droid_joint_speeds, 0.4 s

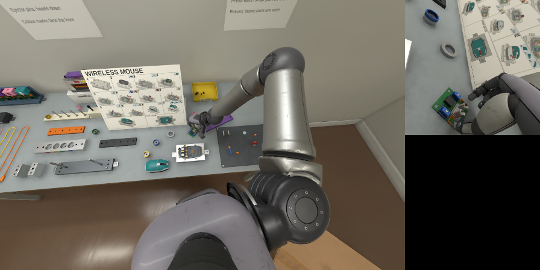R joints 107 30 20 105 -24 17 -36, 472 -107 21, -2 6 -100, 83 56 2, 22, tips 12 15 105, 12 63 105, 5 37 62, -8 34 56. Torso joints 818. Base. Head -20 64. Camera 110 -23 685, 42 -15 -90, -34 -94 0

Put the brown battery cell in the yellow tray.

[0.17, 0.00, -0.05, 0.10, 0.04, -0.04, 0.01, 0.72, 0.000, 0.000, 0.000, 0.000, 0.000, 0.000, 0.000, 0.000, 0.000, 0.000, 0.000, 0.000, 0.000, 0.000, 0.000, 0.000, 0.00, 0.00]
